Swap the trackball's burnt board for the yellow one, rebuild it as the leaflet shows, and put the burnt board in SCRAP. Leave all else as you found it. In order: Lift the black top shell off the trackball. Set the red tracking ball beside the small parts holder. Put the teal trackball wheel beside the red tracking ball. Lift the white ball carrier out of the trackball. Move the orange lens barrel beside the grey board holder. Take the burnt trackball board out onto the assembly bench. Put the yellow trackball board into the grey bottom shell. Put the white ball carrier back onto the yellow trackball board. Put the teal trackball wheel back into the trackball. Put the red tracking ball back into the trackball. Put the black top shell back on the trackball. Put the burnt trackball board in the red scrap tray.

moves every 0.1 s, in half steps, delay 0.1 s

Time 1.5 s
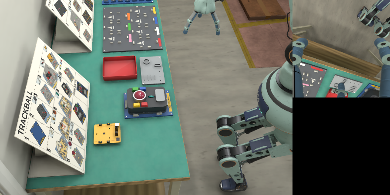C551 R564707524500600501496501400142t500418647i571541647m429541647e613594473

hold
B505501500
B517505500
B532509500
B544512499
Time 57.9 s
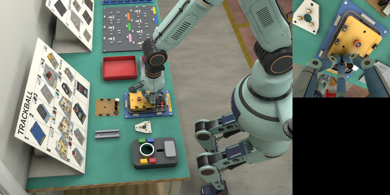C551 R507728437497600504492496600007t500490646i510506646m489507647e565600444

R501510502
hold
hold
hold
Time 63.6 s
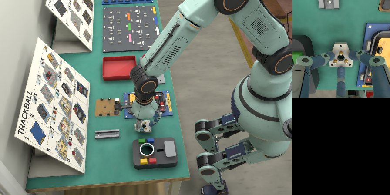C551 R501733411500600500542500591034t500476646i522513646m479512646e556609433

R491442550
R488462577
R485488594
R484502597
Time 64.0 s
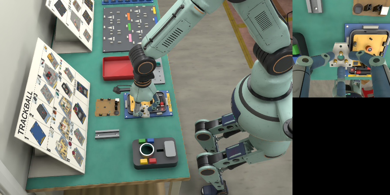C551 R498724426500600500542500591034t500476646i522513646m479512646e561603441

R486506587500502500500
R492514556
R497522523
R501518506
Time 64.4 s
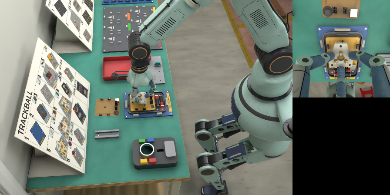C551 R496727439500600499543501590034t500476646i522513646m479512646e559605446

hold
R500500500
hold
hold
R500504500
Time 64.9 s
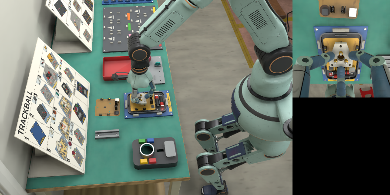C551 R496728439500600500543500590034t500476646i522513646m479512646e559605446

R498508501
R498510501
R500510500
R502510499
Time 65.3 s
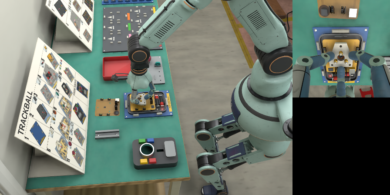C551 R496730439500600500543500590034t500476646i522513646m479512646e558606446

R500512500
R500510500
R500508500t500507497m511494495
Rt500505498i492495497m508496496
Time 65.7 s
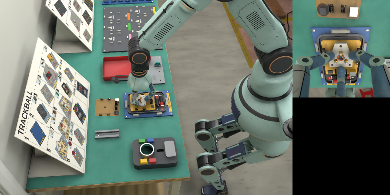C551 R496732439500600500543500590034t500476646i522513646m479512646e557607445

Rt500500499i498499500m502500499
Rt500496500i502501500m497502500
Rt500496501i502502501m496503501
Rt500496501i503502500
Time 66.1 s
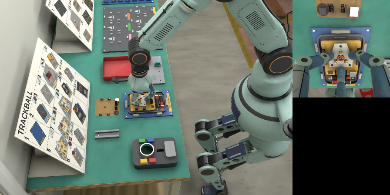C551 R496732439500600500543500590037t500473646i523513646m477513646e556607445

hold
Ri501500500m498502500
R500498500
R497496499
R497496499t500501500
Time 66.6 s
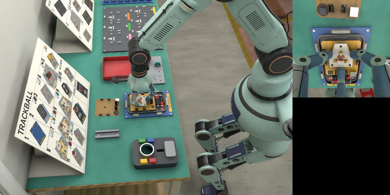C551 R496732439500600500543500590042t500471647i525514646m475514647e556607445

R497498499
Rm501500500
Rm501499500
hold
R500496500
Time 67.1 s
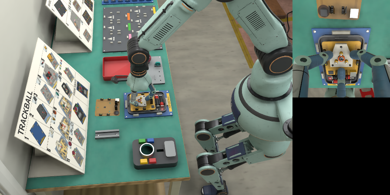C551 R496731439500600500543500590041t500472646i525514646m475514647e556607445

R500480500
R502466504t500504500i496498500m503498500
R508462523500506500500t500503499i496498499m504498499
R515468544500512500500t500503500i497498500m503498500
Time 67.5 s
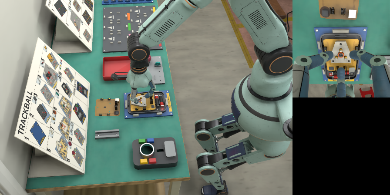C551 R496726440500600500544500590038t500474646i524513646m477513647e559605446

R524482568500518500500t500503499i496498499m504498499
R529494586500522500500t500499500i501500500m499500500
R532500597500526500500t500503499i496498498m504497498
R534500601502526499500t500499501i501501501m499501501
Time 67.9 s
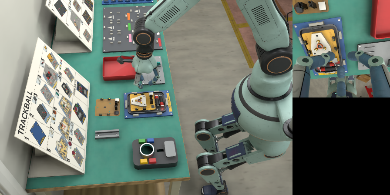C551 R502723459499600499559501581032t500476646i521512646m479512646e565601453

R536500602502526499500
R536500602502526499500
R534500603502526499500
R533500599502526499500
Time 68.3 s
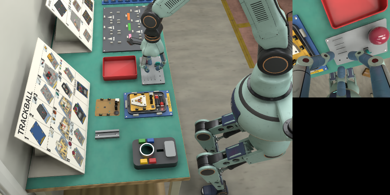C551 R509723478499600499572501570033t500475647i521512647m479512647e568600458

R529504586502524499500
R523508566502518499500
R513518540502510499500
R505526517
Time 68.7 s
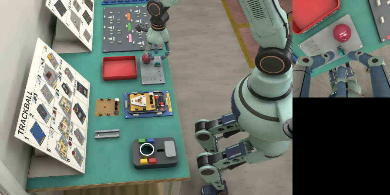C551 R515725496500600500582500557033t500475647i521513647m479512647e568601466

R502518504
R501506502
R500500500500500500500
hold
R500504500
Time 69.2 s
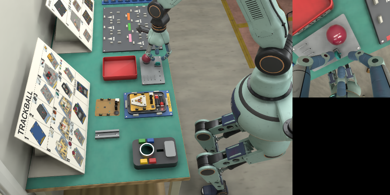C551 R515727497500600500582500557033t500475647i521513647m479512647e567602466

R500516500
R500528500500498500500
R500532500
R500530500
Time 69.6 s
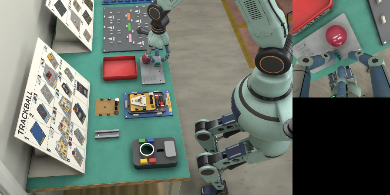C551 R515731497500600500582500557033t500475647i521513647m479512647e565603467

R500518500
hold
hold
Rt500505500i495497500m505497500
hold
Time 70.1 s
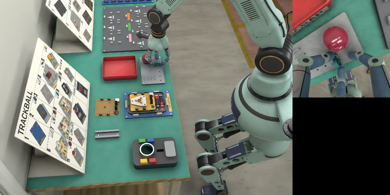C551 R515735497500600500582500558033t500475647i521513647m479512647e563605468

Rt500505500
Rt500503499i496497498m505497498
Rt500504498i495497497m506496497
R499500498t500506498i494497498m507495497
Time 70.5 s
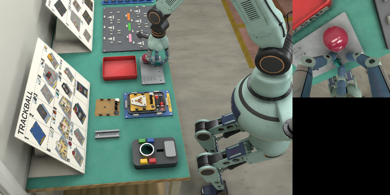C551 R515735497500600500582500558024t500479647i517510647m482511647e563605468

hold
hold
Rm505494497
Rt500504498i501500500m503494498
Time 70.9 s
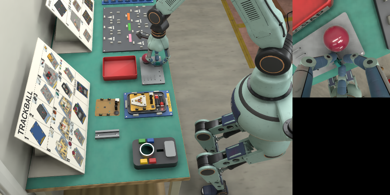C551 R515735497500600500582500558019t500481647i511507645m484511647e563605468

Rt500503499i503501501
Rt500502499i504502501m501496499
R502492499
R502482499
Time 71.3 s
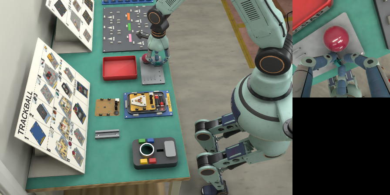C551 R515734497500600500582500558021t500480647i514508645m483511647e563605468

R500468500t500504499i499500500m503495499
R498456495t500505498i497498499m505494497
R494448472
R491450445i498499499
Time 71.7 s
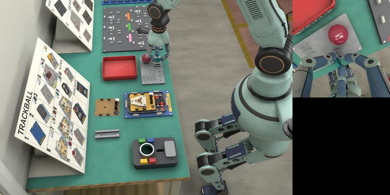C551 R515726495500600500582500557021t500480647i513508645m483511647e566602466

R489468420t500504499i501500500m503495498
R486490404t500503499m502495499
R483500398i502501501
R483502398499502498500m502496499
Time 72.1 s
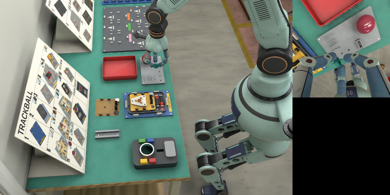C551 R512721477500600501582500558021t500480647i513507645m483511647e571598458

R485500397
R486500399t500502499i501501501m502497499
R485500402i502501501
R485502412m502498499
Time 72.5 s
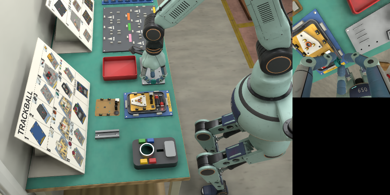C551 R509721455500600501582499557022t500480647i514508646m482510647e571597451

R490512437
R495520463498502501500
R498520486m502497498
R498516496t500503499i499500499m503496498
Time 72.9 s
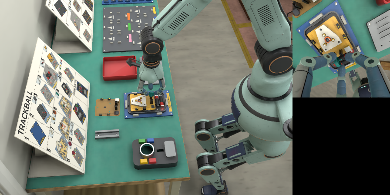C551 R507724442500600500583500556023t500480647i515508646m483511647e568599447

R498512501
R500510500t500504499i498499499m504496498
R500508500t500505498i497498499m505495497
Rm506494497
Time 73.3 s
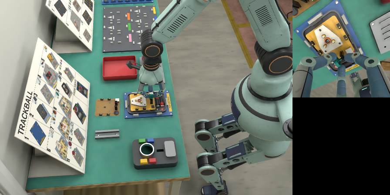C551 R507726442500600500583500556022t500480647i514508645m483511647e566600447

hold
Rm504495498
Ri501501500
R501502502m503495498
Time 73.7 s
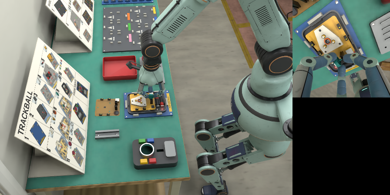C551 R507727442500600500583500556019t500480647i512507645m484511647e565600447

R501506502t500503499
R501508502
R500508500t500504498i499500500m504494498
R500510500t500505498i499499500
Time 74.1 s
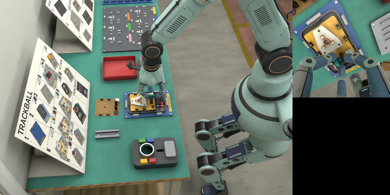C551 R507728443500600500583500556020t500480647i513507645m483511647e565601447

R500508500
R500504500
hold
hold
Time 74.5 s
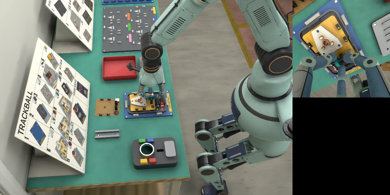C551 R507729443500600500583500556019t500481647i512507645m483511647e564601447

Rt500504499i501501500m503495498
Rt500503499m502496499
Rt500501500i501500500m501499500
R501500502t500499500m499501500
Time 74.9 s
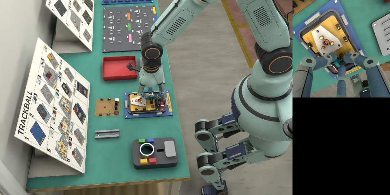C551 R507729443500600500583500556020t500480647i513507645m483511647e564601447

Rt500497500i502501500m497501500
Rt500495499i504503500m496502499
Rt500493499i508505501m495502499
Rt500496500
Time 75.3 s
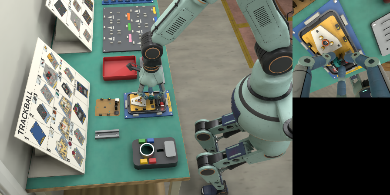C551 R507729443500600500583500556027t500476646i515508645m480513647e564601447

Ri506503501m498500500
Rt500501500i503502501
hold
Ri501501501
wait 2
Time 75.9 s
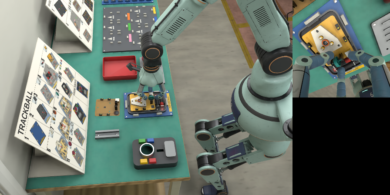C551 R507729443500600500583500556036t500474646i522513646m477513647e564601447

R500482500
R501466506t500494500i506503500m495503500
R498466536t500491500i508505500m492504500
R493474569i507504500m493504500
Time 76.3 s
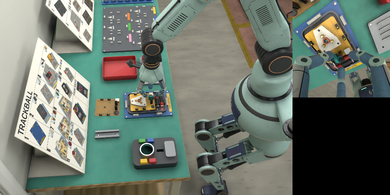C551 R507724446500600500583500556044t500469646i526515647m474515647e567599448

R492486591
R492496602
R492500606
R492500606
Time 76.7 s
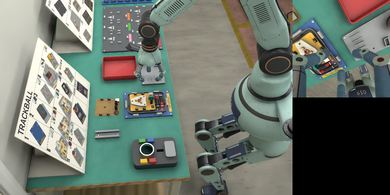C551 R505722467500600499583500556053t500465646i530517647m470517647e567600455

R493500608
R492500606
R492502600
R493502588
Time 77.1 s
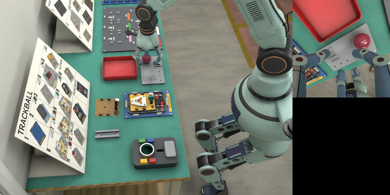C551 R504722488500600499583500556053t500465646i530517647m470517647e564602462

R495506563
R498510536
R498508516
hold
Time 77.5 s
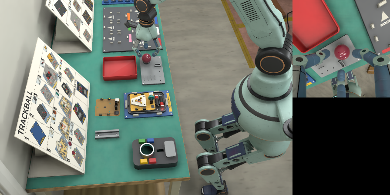C551 R503724500500600500583500556053t500465646i530517647m470517647e561606468

hold
hold
R500514500
R500528500
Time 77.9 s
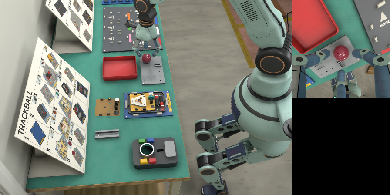C551 R503724500500600500583500556053t500465646i530517647m470517647e561606468

R500538500
R500540500
R500536500
R500528500
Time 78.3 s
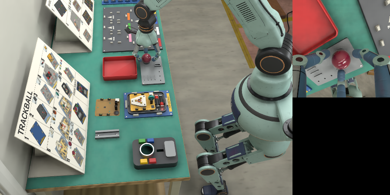C551 R503733500500600500583500556053t500465646i530517647m470517647e557610470

R500514500
R500504500
hold
Rt500504500i495497500m504497500
hold
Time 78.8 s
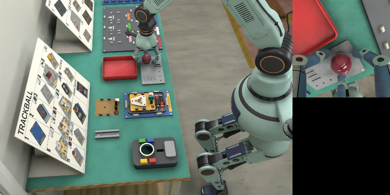C551 R503735500500600500583500556053t500465646i530517647m470517647e556611471

Rt500504500m504498500
Rt500504500i496498500m504498500
Rt500501500i498499499m502500499
Rt500507498i490494496m510495496
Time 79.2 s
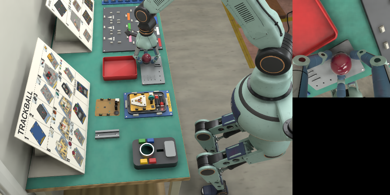C551 R503735500500600500583500556042t500471646i524514647m475514647e556611471

Rt500514495i481489491m519489492
Rt500518493i477487489m523487489
Ri479489489m521488490
Rt500515494i481490491m518490491
Rt500513496i484491493m516491493
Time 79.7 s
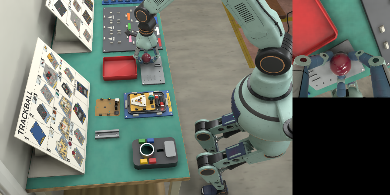C551 R503735500500600500583500556035t500473646i521512645m478513645e556611471

Rt500511496i485492494m515492494
Ri486492494m514492494
R500498500t500509497i487493495m512493495
R500496500t500508497i489494495m511494496
R500482500i489495496m510494496
R500460500t500507497i490495496
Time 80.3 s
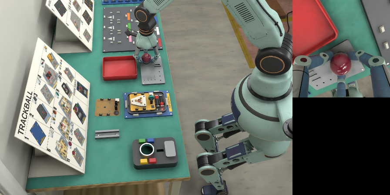C551 R503734500500600500583500556036t500473646i522512646m477513646e557610470

R499442487m509494496
R495434465i491495496
R492446438t500508497i489494496m511494496
R491474414t500509497i488493495m513494495
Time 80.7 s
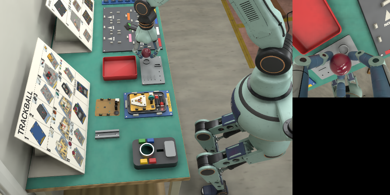C551 R502723497500600500583500556036t500473646i522512646m477513646e562605467

R490496402t500510497m513493495
R485500397
R488500398
R488500398
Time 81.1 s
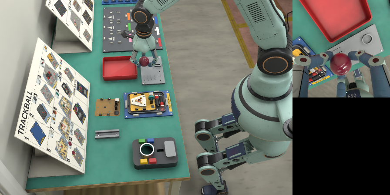C551 R500720474500600501583499556036t500473646i522512646m477513646e564602456

R488500398t500508497i489494495m511494495
R486500399i489495496m510494496
R488504403i490495496
R488510409t500507497
